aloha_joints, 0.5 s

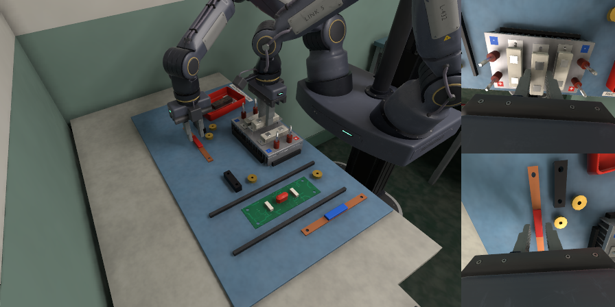R joints 2 53 17 69 -37 67 -63, 593 -158 44, 0 0 -100, -100 2 0, 26. L joints -47 44 -12 94 -9 55 42, 411 -54 87, 0 0 -100, -2 -100 0, 25. Torso joints 453. Base. Camera 804 458 551, -34 -65 -68, -85 52 -6
[-0.816, 0.775, -0.209, 1.639, -0.161, 0.956, 0.732, 0.23, 0.037, 0.929, 0.290, 1.204, -0.637, 1.168, -1.102, 0.24, 0.453, 0.000, 0.000, 0.000]

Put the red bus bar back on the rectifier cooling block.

[-0.809, 0.801, -0.209, 1.653, -0.162, 0.914, 0.733, 0.00, 0.047, 0.957, 0.279, 1.219, -0.648, 1.124, -1.096, 0.24, 0.453, 0.000, 0.000, 0.000]
